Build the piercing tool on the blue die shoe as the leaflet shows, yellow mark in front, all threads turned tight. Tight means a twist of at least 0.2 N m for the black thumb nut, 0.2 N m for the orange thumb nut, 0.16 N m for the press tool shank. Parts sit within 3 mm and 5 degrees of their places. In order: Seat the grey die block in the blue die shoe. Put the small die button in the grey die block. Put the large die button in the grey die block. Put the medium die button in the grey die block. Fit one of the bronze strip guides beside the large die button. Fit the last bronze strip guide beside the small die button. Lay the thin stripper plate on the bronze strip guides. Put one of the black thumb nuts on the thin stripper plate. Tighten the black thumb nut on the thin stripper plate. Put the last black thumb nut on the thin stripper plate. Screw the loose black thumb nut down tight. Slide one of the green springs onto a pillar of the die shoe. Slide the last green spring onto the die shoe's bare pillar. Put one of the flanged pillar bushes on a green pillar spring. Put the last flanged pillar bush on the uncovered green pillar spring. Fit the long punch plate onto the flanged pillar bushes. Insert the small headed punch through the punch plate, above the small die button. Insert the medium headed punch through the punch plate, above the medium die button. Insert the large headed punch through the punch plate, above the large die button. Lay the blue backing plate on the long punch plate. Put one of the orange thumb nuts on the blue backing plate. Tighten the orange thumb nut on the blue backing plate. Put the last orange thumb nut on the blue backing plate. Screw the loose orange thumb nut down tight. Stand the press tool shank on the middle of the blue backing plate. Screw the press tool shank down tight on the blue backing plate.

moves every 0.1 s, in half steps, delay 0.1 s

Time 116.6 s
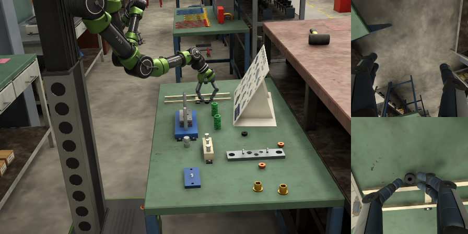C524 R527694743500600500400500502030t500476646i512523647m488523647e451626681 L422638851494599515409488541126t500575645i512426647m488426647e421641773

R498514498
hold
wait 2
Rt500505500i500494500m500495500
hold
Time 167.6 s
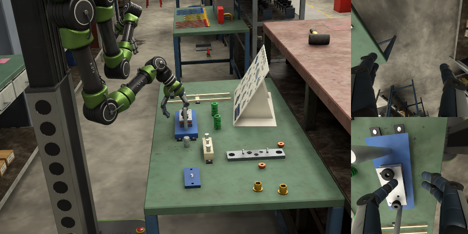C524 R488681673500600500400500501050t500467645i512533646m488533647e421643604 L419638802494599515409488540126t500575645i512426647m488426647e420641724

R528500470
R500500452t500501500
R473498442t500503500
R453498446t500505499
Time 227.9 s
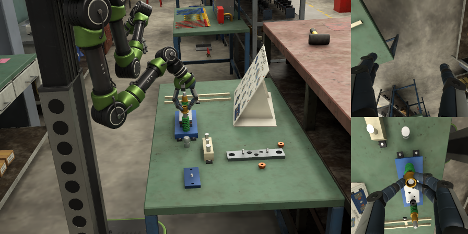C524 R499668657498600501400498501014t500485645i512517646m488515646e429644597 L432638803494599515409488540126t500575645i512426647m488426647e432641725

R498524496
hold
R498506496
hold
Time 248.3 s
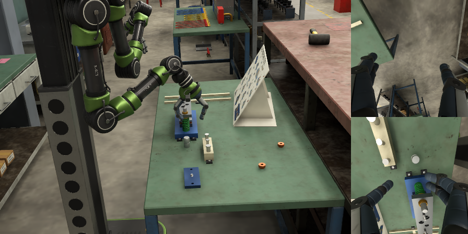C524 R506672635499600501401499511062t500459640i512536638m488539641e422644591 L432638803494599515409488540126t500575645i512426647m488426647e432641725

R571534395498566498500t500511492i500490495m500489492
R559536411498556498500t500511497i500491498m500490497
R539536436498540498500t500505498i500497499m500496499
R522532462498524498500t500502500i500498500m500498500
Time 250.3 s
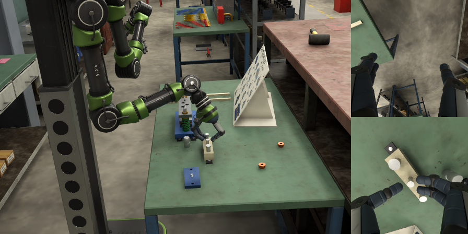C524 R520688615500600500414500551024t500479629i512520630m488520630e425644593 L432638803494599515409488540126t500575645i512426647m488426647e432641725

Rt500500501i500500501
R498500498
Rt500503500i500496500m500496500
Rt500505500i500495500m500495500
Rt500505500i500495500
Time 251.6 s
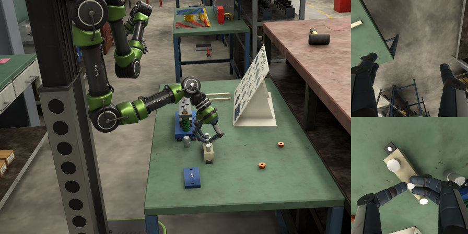C524 R520689615500600500414500551006t500487630i512509631m488511631e425644593 L432638803494599515409488540126t500575645i512426647m488426647e432641725

Rt500504498i500498499
Rm500497499
hold
hold
R498476498
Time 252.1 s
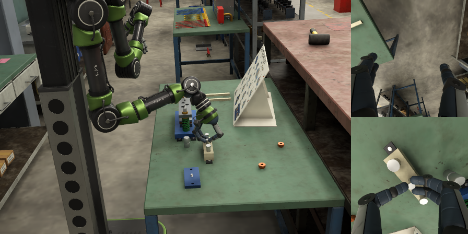C524 R520689615500600500414500551004t500490629i512510630m488511630e425644593 L432638803494599515409488540126t500575645i512426647m488426647e432641725

R498454498
R494430506
R488416518500498500500
R479406546500492502500
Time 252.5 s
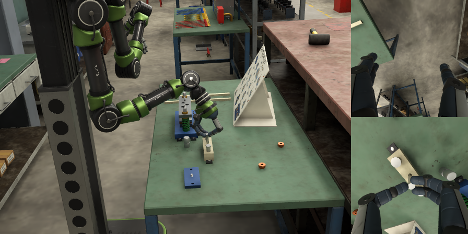C524 R520681616500600500414500551004t500490629i512510630m488511630e426644593 L432638802494599515409488540126t500575645i512426647m488426647e432641725

R471402574500488502500
R467408602500484502500
R469416620502482502500
R474430632502482502500
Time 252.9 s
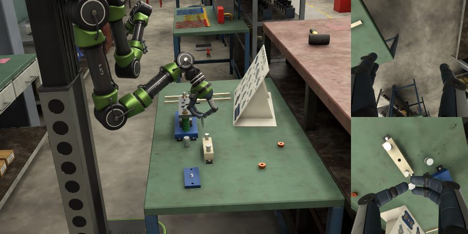C524 R516667627500600499411500546004t500490629i512510630m488511630e431644596 L432638802494599515409488540126t500575645i512426647m488426647e432641725

R480442640502482502500
R482456646500482502500
R478470648500482504500
R468484648502484502500
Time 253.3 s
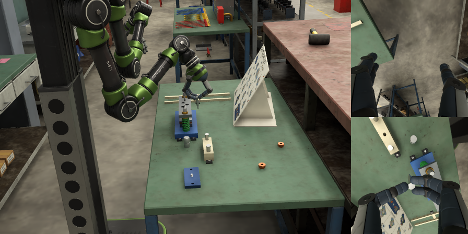C524 R512656653499600499406500535004t500490629i512510630m488511630e440642606 L432638803494599515409488540126t500575645i512426647m488426647e432641725

R454496643502484502500
R438510627502484502500
R429522607502486502500
R439532575502490502500m500496498
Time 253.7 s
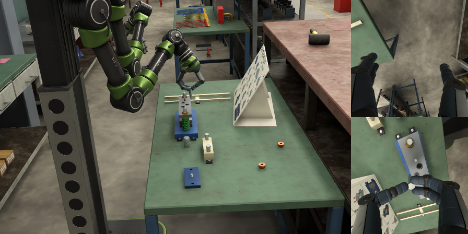C524 R504656677498600499403498526004t500490629i512510630m488511630e444638618 L432638803494599515409488540126t500575645i512426647m488426647e432641725

R457536543502494500500
R476526518
hold
hold
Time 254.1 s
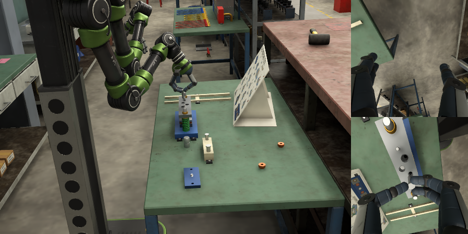C524 R497661685498600499403498522004t500490629i512510630m488511630e441638621 L432638803494599515409488540126t500575645i512426647m488426647e432641725

hold
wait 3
R498500498500500502500
R498502498502500504500
R498502498502500504500
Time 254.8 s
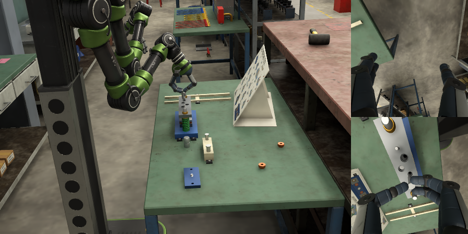C524 R497662685498600500403498522004t500490629i512510630m488511630e441638621 L432638803494599515409488540126t500575645i512426647m488426647e432641725

R498502498502500506500
R498502500
R498502500502500506500
R496504500
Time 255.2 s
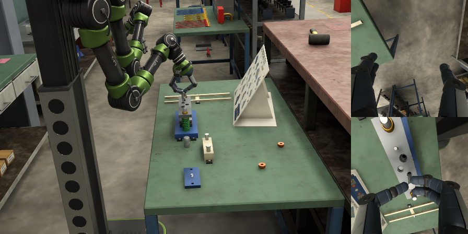C524 R497662686494600501403494522004t500490629i512510630m488511630e441638621 L432638803494599515409488540126t500575645i512426647m488426647e432641725

R498508498
R498510498
R498512498
R498512498
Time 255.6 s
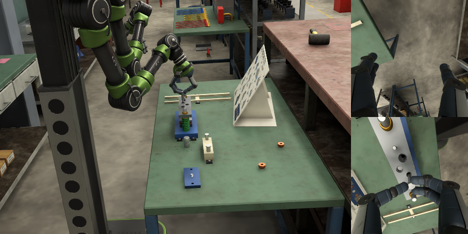C524 R497664686493600501403492522004t500490629i512510630m488511630e442638620 L432638803494599515409488540126t500575645i512426647m488426647e432641725

R498514498
R498514498
R498514498
R498512498
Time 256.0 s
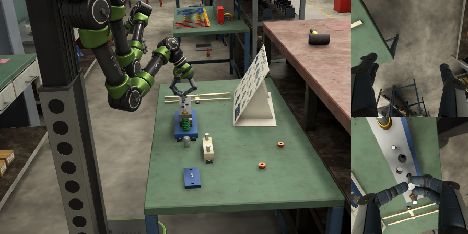C524 R497666686493600501403492522004t500490629i512510630m488511630e441638620 L432638803494599515409488540126t500575645i512426647m488426647e432641725

R498512498
R498512498
R498512498
R498512498
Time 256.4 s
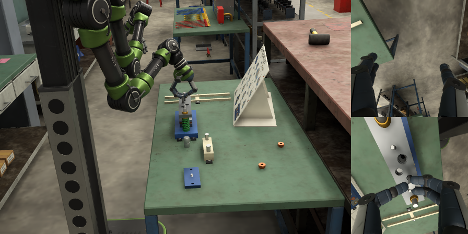C524 R497669686492600501403492522004t500490629i512510630m488511630e441639619 L432638803494599515409488540126t500575645i512426647m488426647e432641725

R498512498
R498514498t500502499i500497498m500496497
R498514498
R498514498
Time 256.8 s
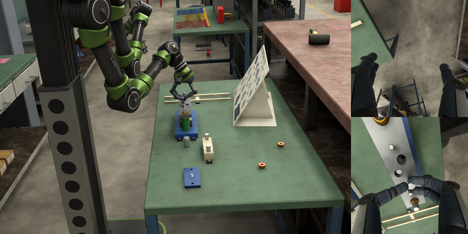C524 R497671686493600501403492522004t500490629i512510630m488510630e440639619 L432638803494599515409488540126t500575645i512426647m488426647e432641725

R498512498
R498510498
hold
hold
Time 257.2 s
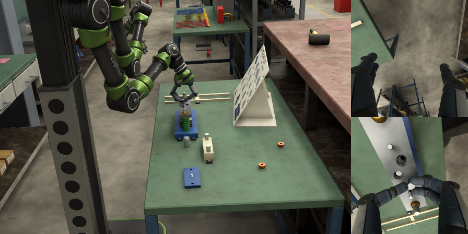C524 R497673686492600501403492522004t500489629i512509630m488510629e440639618 L432638803494599515409488540126t500575645i512426647m488426647e432641725

hold
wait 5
R496498498
hold
Rt500502500i500499500m500497499
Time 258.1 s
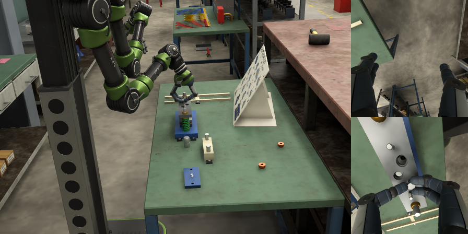C524 R497674686493600501403492522004t500489629i512509630m488510629e440639618 L432638803494599515409488540126t500575645i512426647m488426647e432641725

Rt500501500m500499500
Rt500499500i500501500m500501500
Rt500498499i500502499m500502499
Rt500497499i500504499m500503499
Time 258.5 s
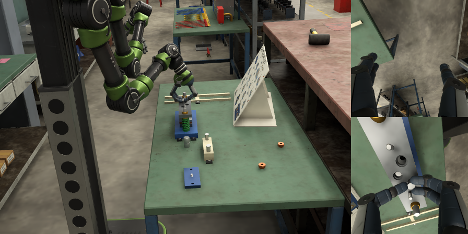C524 R497674686493600501403492522005t500488629i512510630m488511630e440639618 L432638803494599515409488540126t500575645i512426647m488426647e432641725

Rt500497500m500503500
Ri500503500
Rt500498501i500502501
Rm500501501
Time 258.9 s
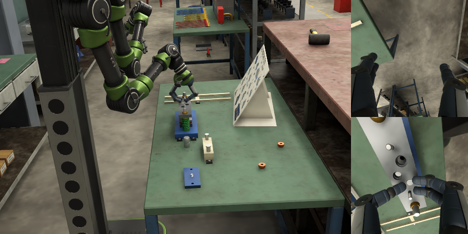C524 R497674686493600501403492522012t500485629i512514630m488514630e440639618 L432638803494599515409488540126t500575645i512426647m488426647e432641725

Ri500501501m500501501
Rt500499500
Rm500501500
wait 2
R500480496
R504462490t500496500i500505500m500504500
R520450470t500494500i500507500m500507500
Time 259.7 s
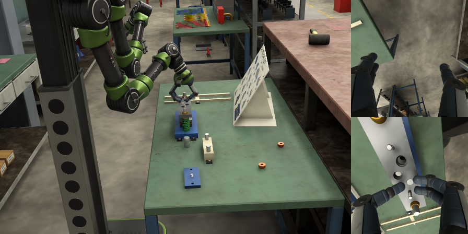C524 R497672686493600501403492522015t500483630i512515631m488515630e440639618 L432638803494599515409488540126t500575645i512426647m488426647e432641725

R537450442500500498500m500506500
R555458413500502496500t500497500
R561468393498508496500
R561486381498514496500
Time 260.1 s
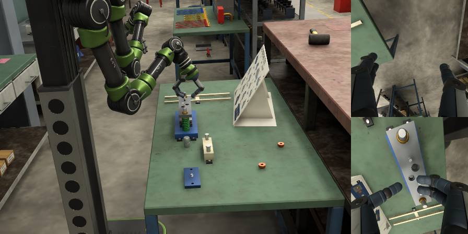C524 R503665678493600502403493522027t500478630i512521631m488522630e441639616 L432638803494599515409488540126t500575645i512426647m488426647e432641725

R557502377498522496500
R549522375496526496500
R543534375496528494500
R535546376496528494500
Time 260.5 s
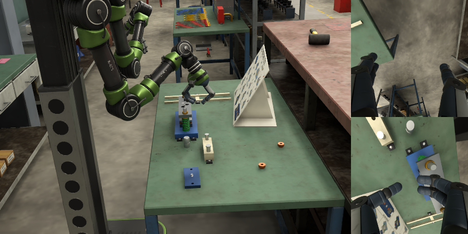C524 R514665655496600501406496535028t500477630i512522631m488522630e441641608 L432638802494599515409488540126t500575645i512426647m488426647e432641725

R529552378498526494500
R521554386498520496500
R513554400498516496500
R507550428498510496500
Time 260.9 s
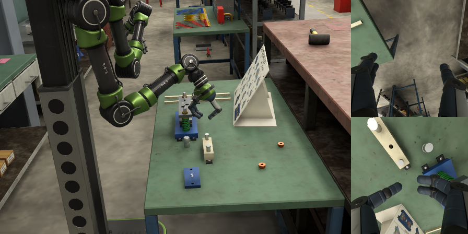C524 R519674635498600501412498548028t500477630i512522631m488522630e435643600 L432638802494599515409488540126t500575645i512426647m488426647e432641725

R501544456
R500530478
hold
hold
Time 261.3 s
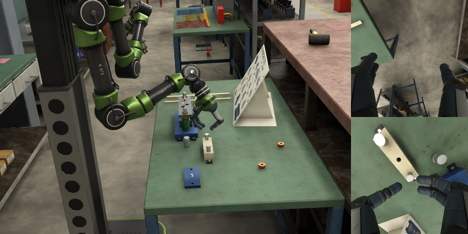C524 R520681627499600500414499551028t500477630i512522631m488522630e431644596 L432638803494599515409488540126t500575645i512426647m488426647e432641725

hold
hold
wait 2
R498516498
R498532498
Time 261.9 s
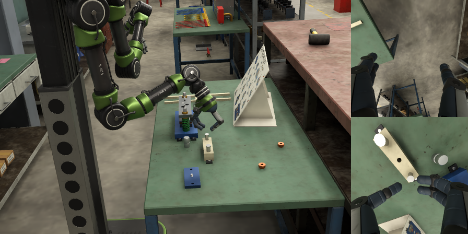C524 R520681627500600500414500551028t500477630i512522631m488522630e431644596 L432638803494599515409488540126t500575645i512426647m488426647e432641725

R496542498
R496538498
R496526498
hold
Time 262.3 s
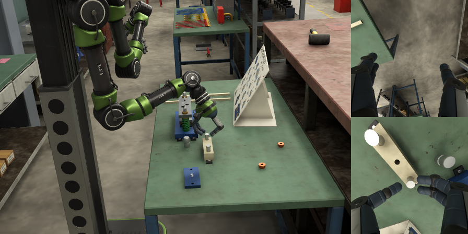C524 R520687627499600500414500551028t500477630i512522631m488522630e430644596 L432638803494599515409488540126t500575645i512426647m488426647e432641725

hold
hold
Rt500504500i500496500m500496500
Rt500505500i500495500m500495500
Rt500505500i500495500m500495500
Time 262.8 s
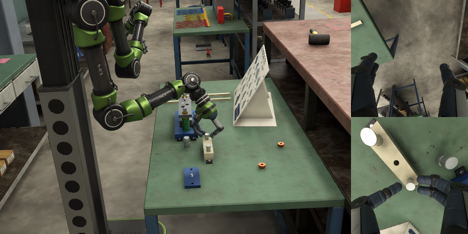C524 R520689627500600500414500551026t500478630i512521631m488521630e430644595 L432638803494599515409488540126t500575645i512426647m488426647e432641725

Rt500505500i500495500m500495500
Rt500505500i500495500m500495500
Rt500505500i500495500m500495500
Rt500505500i500495500m500495500
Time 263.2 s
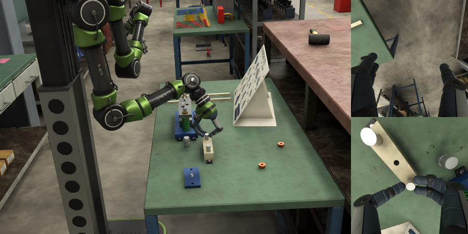C524 R520689627500600500414500551015t500484630i512516631m488516631e429644595 L432638803494599515409488540126t500575645i512426647m488426647e432641725

Rt500500499i500495500m500500499
Rt500501499i500499499m500499499
Rt500504498i500499499m500497499
Rm500497499
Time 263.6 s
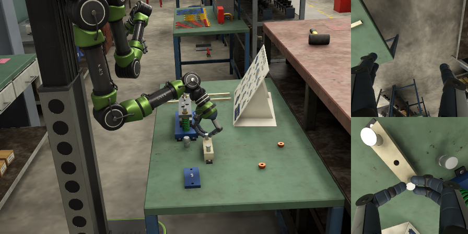C524 R520689627500600500414500551010t500486630i512511631m488514630e430644595 L432638803494599515409488540126t500575645i512426647m488426647e432641725

Ri500499499
hold
Ri500498499
hold
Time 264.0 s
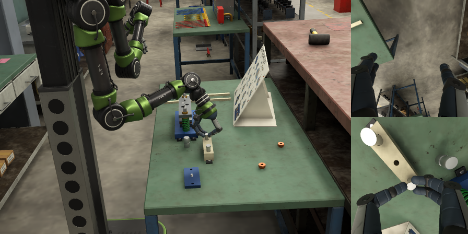C524 R520689627500600500414500551008t500488629i512512631m488513631e429644595 L432638803494599515409488540126t500575645i512426647m488426647e432641725

hold
R498478498
R498458500
R498440512500496500500
R496436530500490500500
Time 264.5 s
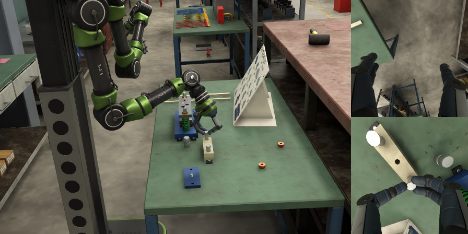C524 R520685627500600500414500551008t500488629i512512631m488513631e430644596 L432638802494599515409488540126t500575645i512426647m488426647e432641725

R497436562500484500500
R497438592500478502500
R497436614500478502500
R495436622500480502500
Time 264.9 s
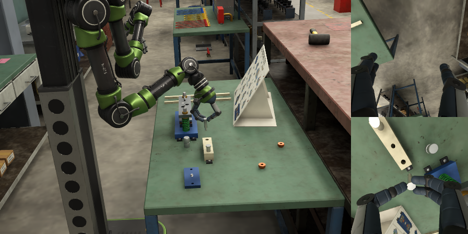C524 R520674639500600499409500542008t500488629i512512631m488513631e434643599 L432638802494599515409488540126t500575645i512426647m488426647e432641725

R489434624502486502500
R479436624502488504500
R461442620502490504500
R443450615500488502500
